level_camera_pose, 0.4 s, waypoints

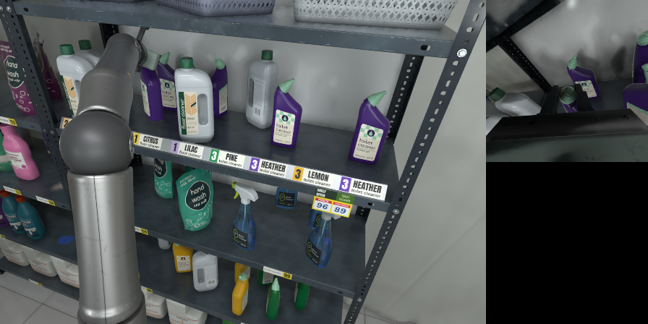R -290 237 949, -6 29 95, 93 36 -5, 29. Base. Camera 1240, 2 54 84, 100 -3 0
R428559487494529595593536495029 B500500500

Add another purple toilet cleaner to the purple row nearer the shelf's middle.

R430555469457530585588535532001
